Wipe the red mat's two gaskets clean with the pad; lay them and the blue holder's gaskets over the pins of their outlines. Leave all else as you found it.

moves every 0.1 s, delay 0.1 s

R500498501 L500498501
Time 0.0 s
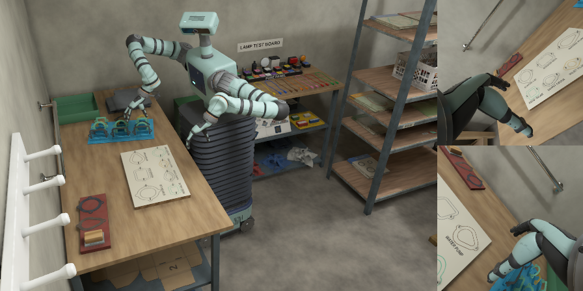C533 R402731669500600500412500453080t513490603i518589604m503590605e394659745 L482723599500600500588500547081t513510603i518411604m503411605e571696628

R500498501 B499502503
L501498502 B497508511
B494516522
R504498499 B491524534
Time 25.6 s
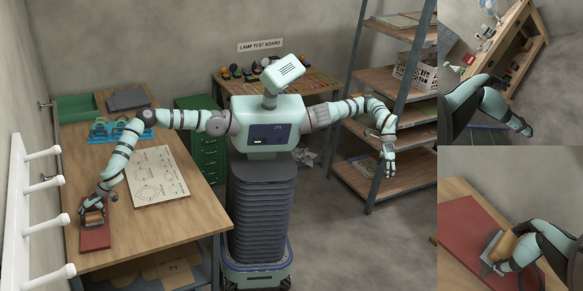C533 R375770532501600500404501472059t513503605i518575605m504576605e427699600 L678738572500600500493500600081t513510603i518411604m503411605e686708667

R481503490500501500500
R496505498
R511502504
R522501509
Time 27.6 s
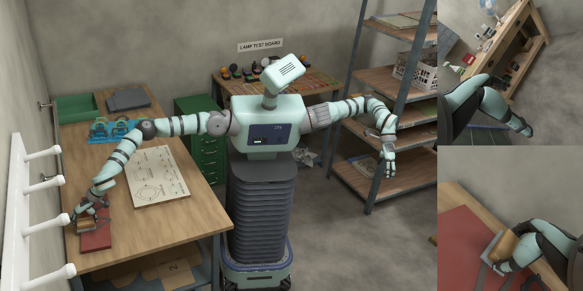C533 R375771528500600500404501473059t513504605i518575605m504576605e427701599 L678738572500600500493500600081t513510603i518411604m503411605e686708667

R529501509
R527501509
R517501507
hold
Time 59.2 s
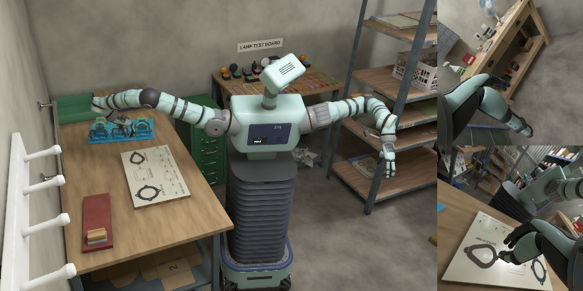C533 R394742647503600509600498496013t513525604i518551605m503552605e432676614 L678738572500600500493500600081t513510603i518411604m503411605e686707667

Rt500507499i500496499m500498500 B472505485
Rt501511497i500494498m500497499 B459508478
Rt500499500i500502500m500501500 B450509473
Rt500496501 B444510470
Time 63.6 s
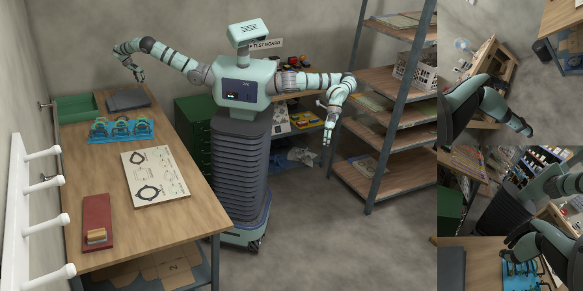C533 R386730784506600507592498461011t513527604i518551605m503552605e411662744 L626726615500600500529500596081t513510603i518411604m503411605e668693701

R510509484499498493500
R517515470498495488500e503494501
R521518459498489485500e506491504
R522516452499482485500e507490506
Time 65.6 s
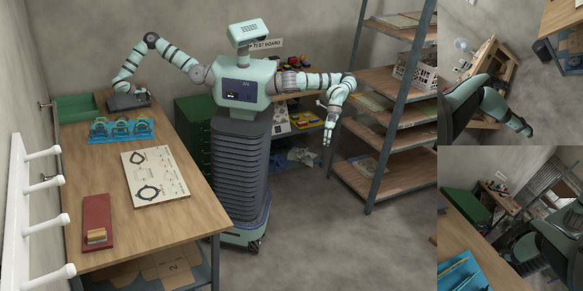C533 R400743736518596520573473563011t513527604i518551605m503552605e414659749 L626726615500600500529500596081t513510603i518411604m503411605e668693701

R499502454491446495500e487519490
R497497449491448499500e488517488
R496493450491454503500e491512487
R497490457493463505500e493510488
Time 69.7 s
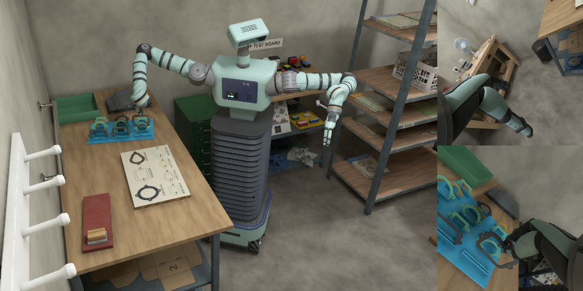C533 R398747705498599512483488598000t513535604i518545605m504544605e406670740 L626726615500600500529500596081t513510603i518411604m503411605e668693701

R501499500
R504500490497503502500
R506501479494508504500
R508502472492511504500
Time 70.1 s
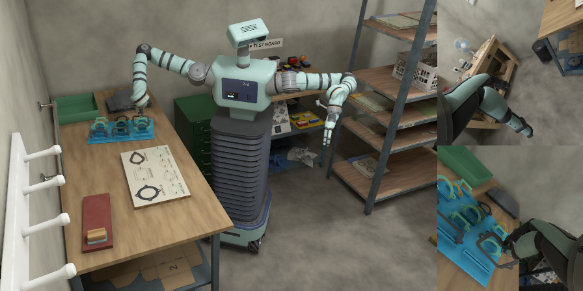C533 R399747702496600509487490599000t513535604i518545605m504544605e405672737 L626726615500600500529500596081t513510603i518411604m503411605e668693701

R509503468490513505500
R510503468489514505500
R511502468489514505500
R511502468489514506500e497508482
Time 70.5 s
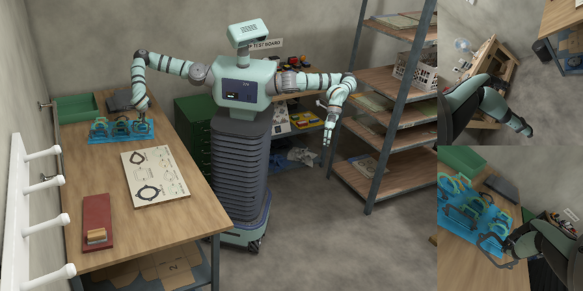C533 R403749687489599496507504600000t513535604i518545605m504544605e403677730 L626726615500600500529500596081t513510603i518411604m503411605e668693701

R510503467489514506500e498506480
R510503467489514505500e498509481
R510503467489514505500e498513482
R510503468489513506500
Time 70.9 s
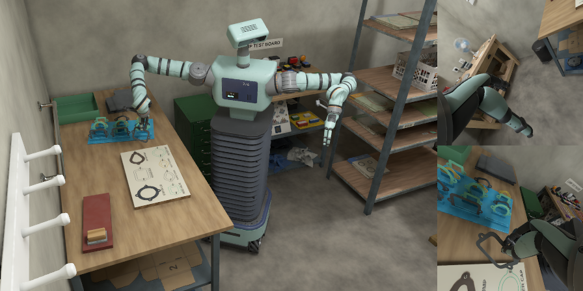C533 R407751672478596485527521594000t513535604i518545605m504544605e402681722 L626726615500600500529500596081t513510603i518411604m503411605e668693701

R510504468489513506500
R510503467489514506500
R511503467488514505500
R511503467488514505500
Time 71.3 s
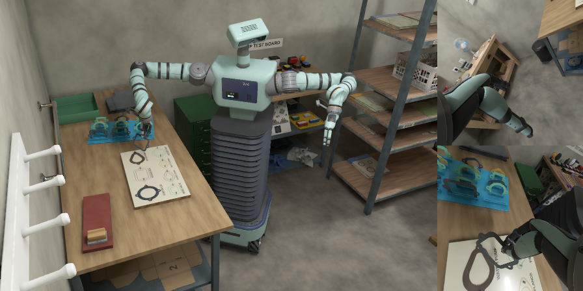C533 R410753656465590476543539582000t513535604i518545605m504544605e402688713 L626726615500600500529500596081t513510603i518411604m503411605e668693701

R511503467489514506500
R510503467489514506500
R510503467489513505500
R511503467489513505500
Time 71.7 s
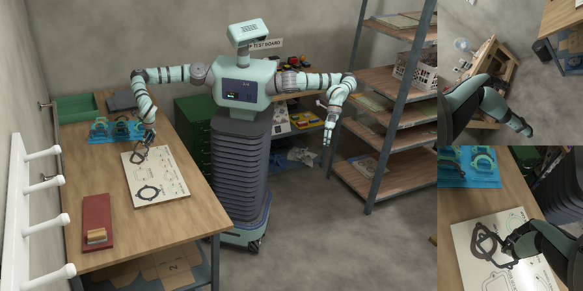C533 R414754641451582471555555563000t513535604i518545605m504544605e404694703 L626726615500600500529500596081t513510603i518411604m503411605e668693701

R510504467489514506500
R510505468489514506500
R510506469489513505500
R508510472491511505500
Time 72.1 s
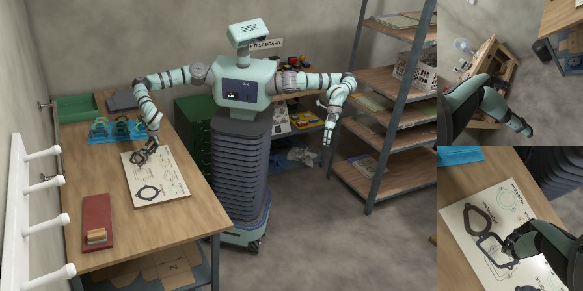C533 R418757626438573471560568541000t513535604i518545605m504544605e408701692 L626726615500600500529500596081t513510603i518411604m503411605e668693701

R506514478493508504500
R504516486495505502500
R502515494
R501509499499500501500
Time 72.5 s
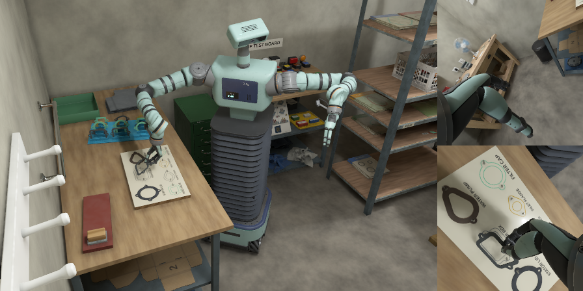C533 R420763617431567472561574528000t513535604i518545605m504544605e412706686 L626726615500600500529500596081t513510603i518411604m503411605e668693701

R500502501
hold
hold
Rt502513495i499493497m500493496
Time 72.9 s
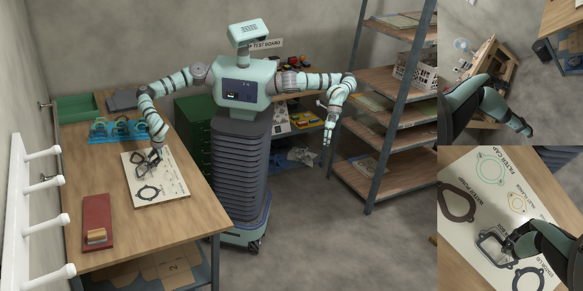C533 R420765616431567472560575528000t513535604i518545605m504544605e412707686 L626726615500600500529500596081t513510603i518411604m503411605e668693701

hold
R499499501
hold
R499499502t501513495i499492497m501495498
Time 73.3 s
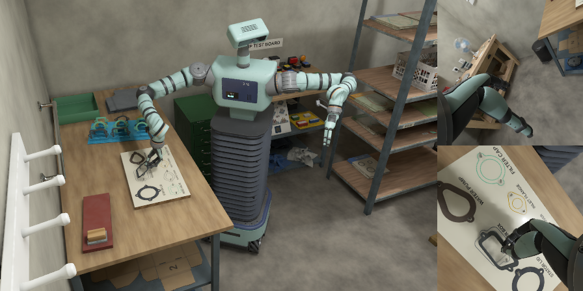C533 R420765616431567472560575528000t514535604i518545605m503543604e412707686 L626726615500600500529500596081t513510603i518411604m503411605e668693701

hold
hold
hold
R499506500503500501500
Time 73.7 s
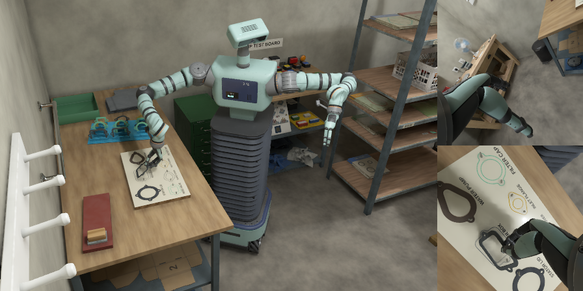C533 R420765617431567472560575528000t514536604i517546605m503543605e412707686 L626726615500600500529500596081t513510603i518411604m503411605e668693701

R499512500506501502500
R501513500
R502511501501500500500
R502510502t500512495
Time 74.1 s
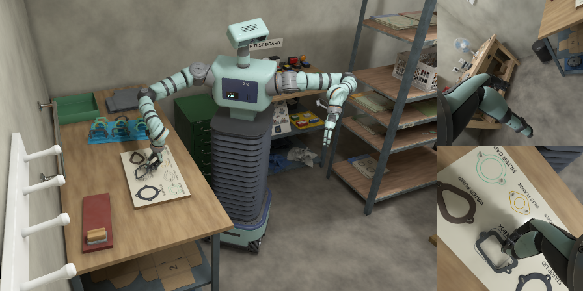C533 R420770616430567476559574532000t514536604i517545605m503544605e414709683 L626726615500600500529500596081t513510603i518411604m503411605e668693701

R501508502
R500504502
hold
hold
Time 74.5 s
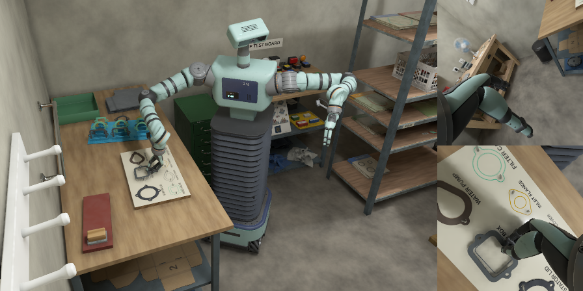C533 R420773617430567476559574532000t513535604i517546606m503544606e414711683 L626726615500600500529500596081t513510603i518411604m503411605e668693701

R498493500
R497484500
R498478501497499499500t500512496m501493496
R499477502494499498500
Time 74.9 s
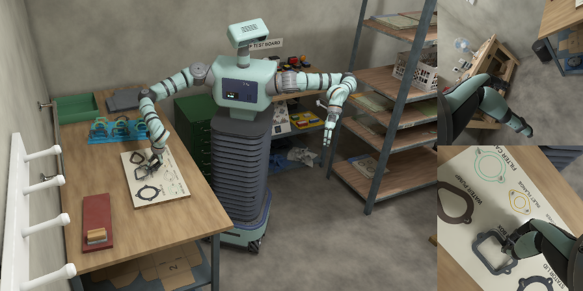C533 R420770616430567476560574532000t513536604i517545605m503544605e414709683 L626726615500600500529500596081t513510603i518411604m503411605e668693701

R499484502
hold
R500498500499500500500
hold
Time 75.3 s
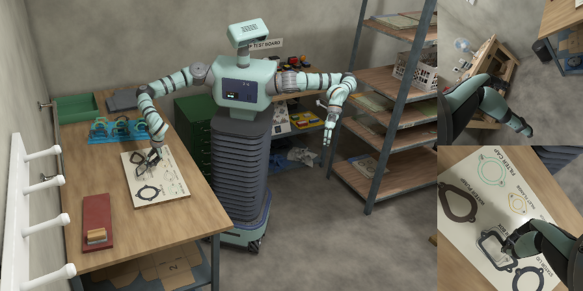C533 R420764617431567472560574528000t514535604i517545605m504543605e412706686 L626726615500600500529500596081t513510603i518411604m503411605e668693701

hold
R499500502503499501500
R499501501506497502500
R499501500506497502500
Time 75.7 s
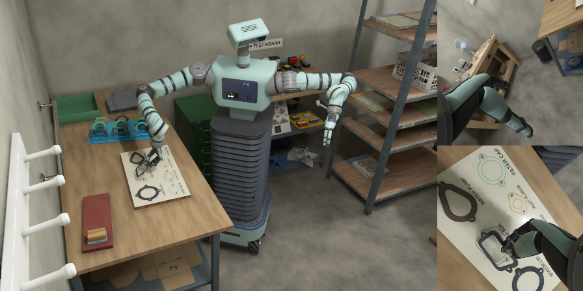C533 R419764617431567472559574531000t514535604i517545605m504543605e412706685 L626726615500600500529500596081t513510603i518411604m503411605e668693701

R499501501506497502500
R499500501504497502500
R499500501503498501500
hold
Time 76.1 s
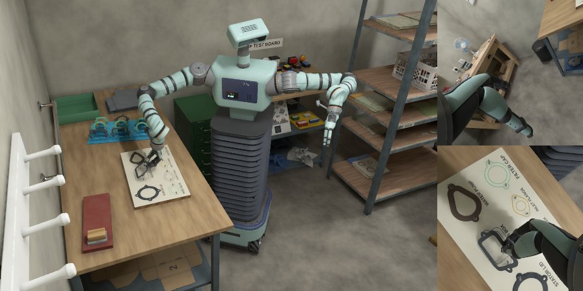C533 R419765616430567474556573539000t514535604i517545605m504543605e414705682 L626726615500600500529500596081t513510603i518411604m503411605e668693701

hold
hold
R501505501496504499500
R502511501493507498500
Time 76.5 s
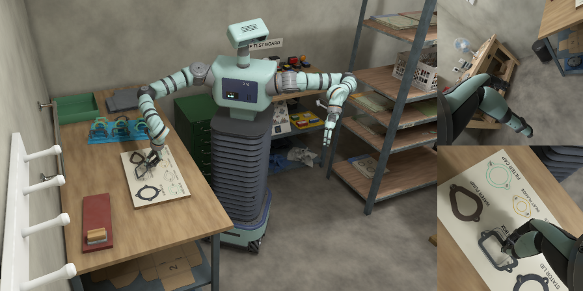C533 R419766616430567475557573537000t514535604i517545605m504543605e414706683 L626726615500600500529500596081t513510603i518411604m503411605e668693701

R502513502
R502511502
R501510502
R501508502
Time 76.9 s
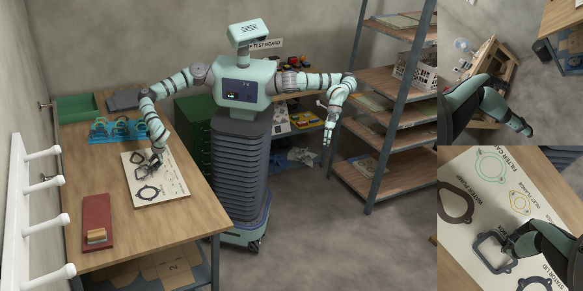C533 R420772617430567475559574532000t513535604i517545605m504544605e414710683 L626726615500600500529500596081t513510603i518411604m503411605e668693701

hold
R500500501
Rt499512495
hold
Rt498496500i500503500m500504500
Rt500497499
Ri500503500
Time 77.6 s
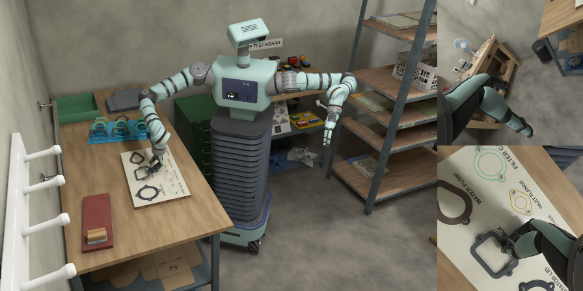C533 R420773617430567475559574532000t513534604i517547605m504545605e414710683 L626726615500600500529500596081t513510603i518411604m503411605e668693701

Rt501496499i500503500m501504500
Rt501493500i500501500m501505501
Rt499493501i500499500m501506502
Rt498497501
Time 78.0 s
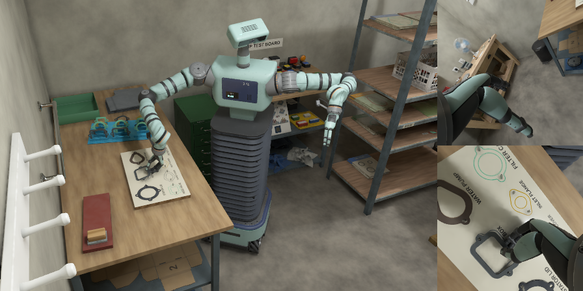C533 R420773617430567475559574532006t513529603i517549605m505546604e414710683 L626726615500600500529500596081t513510603i518411604m503411605e668693701

Rt498500501m499505502
Rm499504502
hold
Rm499503502
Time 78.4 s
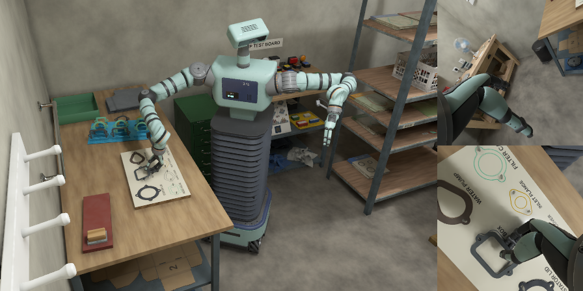C533 R420773617430567475559574532007t512527605i517548605m504547605e414710683 L626726615500600500529500596081t513510603i518411604m503411605e668693701

hold
Rm499502502
R500500501t501500500i501504500m500505500
R503498502499501500500m500506500
R507495503m500507500
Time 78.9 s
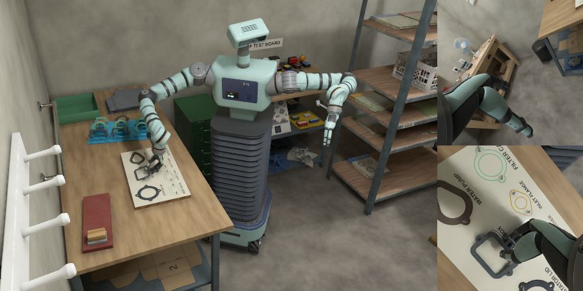C533 R421772617430567475559574532009t512527605i518550605m504548605e414710684 L626726615500600500529500596081t513510603i518411604m503411605e668693701

R510488505500500500500i500501500m499507500
R510481508501499500500m499505500
R495474514503496498500m499500500
R477471519506492496500m500498501
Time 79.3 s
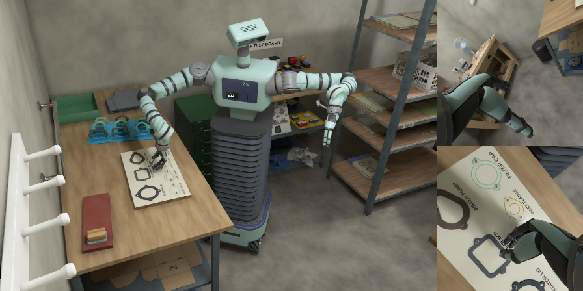C533 R423765620431568475559573535012t512528605i518552605m503554605e412706686 L626726615500600500529500596081t513510603i518411604m503411605e668693701

R467477522508489495500m501497500
R464484523510488494500
R464489524510487494500
R466492524510486494500
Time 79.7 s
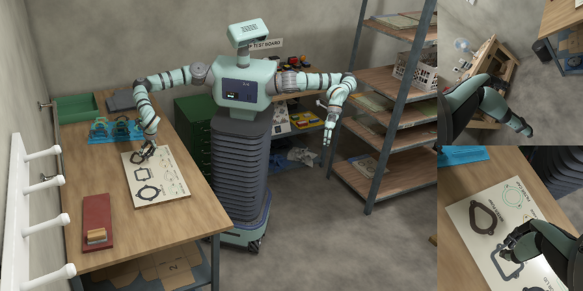C533 R409758630443577472557562555011t512527605i518551605m504552605e406697696 L626726615500600500529500596081t513510603i518411604m503411605e668693701

R468493525511486494500
R470492527510487494500
R471493528510487494500
R472494528510486495500
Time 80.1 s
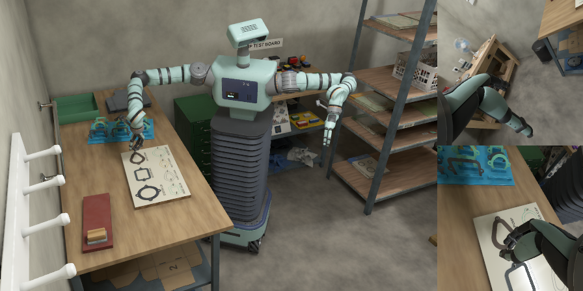C533 R396756642457586474549546574011t512527605i518551605m504552605e403691704 L626726615500600500529500596081t513510603i518411604m503411605e668693701

R474494529510486495500
R475494530511487494500
R477495531511487494500
R479496532510486494500
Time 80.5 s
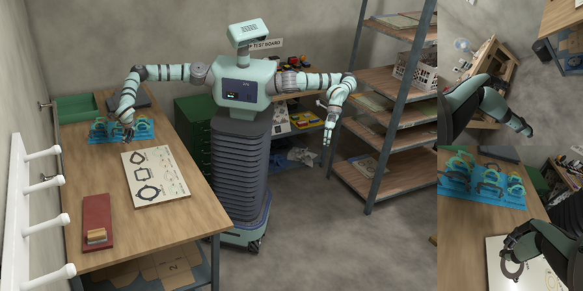C533 R387754654469593480537532587011t512527605i518551605m504552605e402687709 L626726615500600500529500596081t513510603i518411604m503411605e668693701

R480496532510486494500
R481496533510486494500
R482496534510487494500
R484497535510487494500
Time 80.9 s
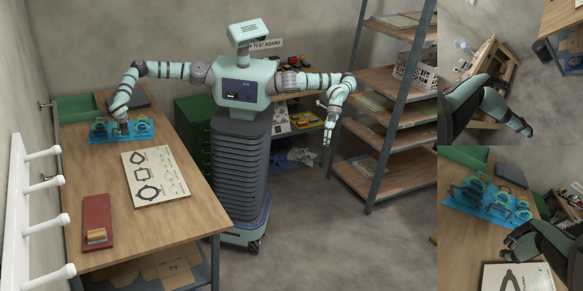C533 R379753669482598488520515597011t512527605i518551605m504552605e402683715 L626726615500600500529500596081t513510603i518411604m503411605e668693701

R486497536510486495500
R487498537511486495500
R489500538511487494500
R490503537510488494500
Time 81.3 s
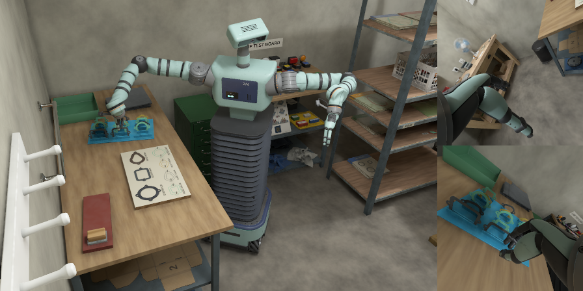C533 R373753687493600503497497600011t512527605i518551605m504552605e402679723 L626726615500600500529500596081t513510603i518411604m503411605e668693701

R491506533508489495500
R492510528506491497500
R494513520504495498500
R497513511
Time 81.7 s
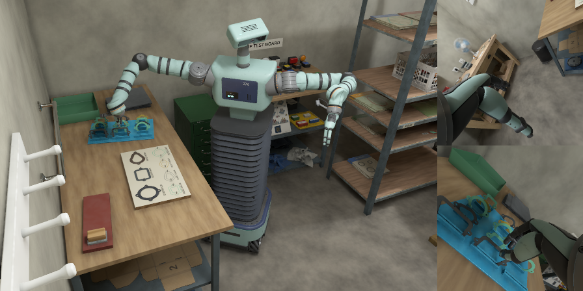C533 R370758700498599512484488598011t512527605i518551605m504552605e402679727 L626726615500600500529500596081t513510603i518411604m503411605e668693701

R499507505500499500500
R500501502
hold
hold
hold
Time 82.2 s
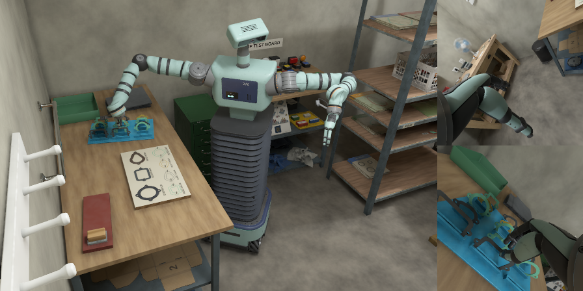C533 R369760701498599512483488598011t512527605i518551605m504552605e402680728 L626726615500600500529500596081t513510603i518411604m503411605e668693701

hold
R501499500
hold
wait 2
R501504500t500505500i500495500m500496500
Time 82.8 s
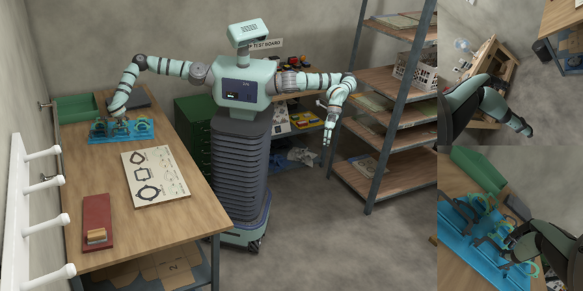C533 R369760701498599512483488598011t512527605i518551605m504552605e402680728 L626726615500600500529500596081t513510603i518411604m503411605e668693701

R500509500
R500507501t500505500i500495500m500496500
Rt500505500i500494500m500495500
Rt500505500i500495500
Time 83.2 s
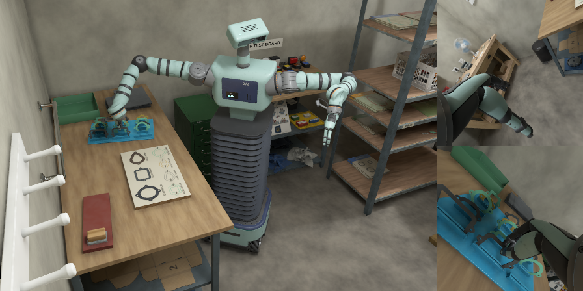C533 R369763700498599512483488598001t513533605i518546606m504547605e402681726 L626726615500600500529500596081t513510603i518411604m503411605e668693701

Rm500495500
Rt500504498i499496498m500500499
R500498501t501509496i499493497m500499498
R500494501t502515494i499491496m500498498
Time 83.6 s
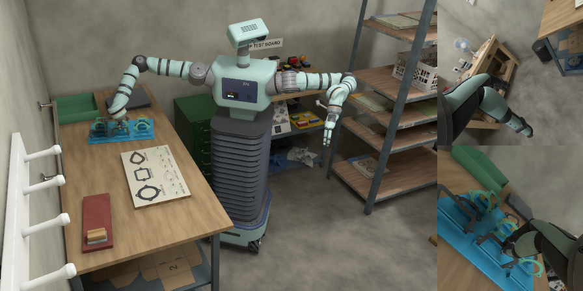C533 R370763700498599512483488598000t512533605i518544606m504545605e402681726 L626726615500600500529500596081t513510603i518411604m503411605e668693701

R500488501m500497498
R500482500
R501477500i499490496
R501470501
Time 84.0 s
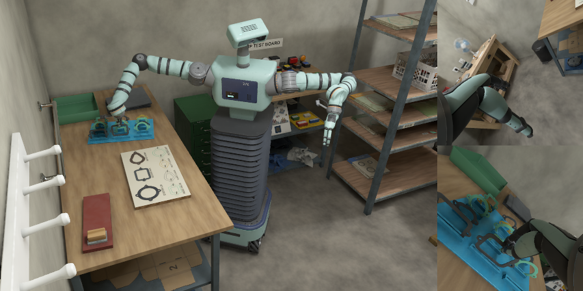C533 R369756700498599512483488598000t513535604i518544606m504546605e403678729 L626726615500600500529500596081t513510603i518411604m503411605e668693701

R500465501
R500476501
R501492501
hold
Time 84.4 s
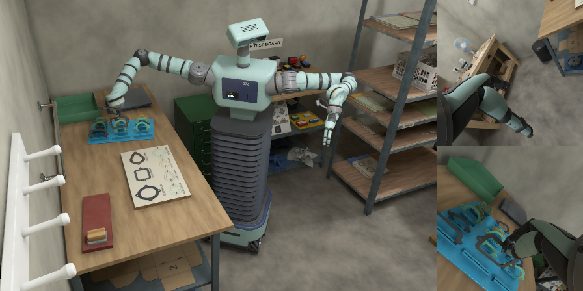C533 R369747700498599512483488598000t513535604i518544606m504546605e404675732 L626726615500600500529500596081t513510603i518411604m503411605e668693701

hold
hold
hold
R507499492498504502500
R513501481495508503500
